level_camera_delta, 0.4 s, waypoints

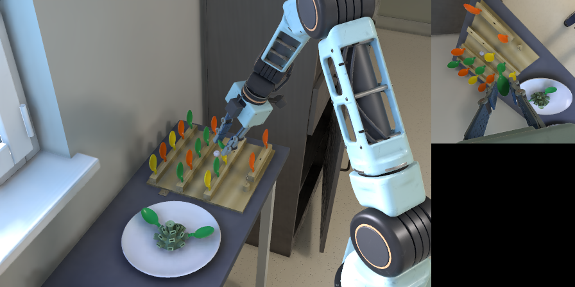R 19 799 1006, -36 91 19, 48 36 -80, 29. Base. Camera 968, 0 62 78, 100 0 0

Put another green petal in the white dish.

R487501438512454480499
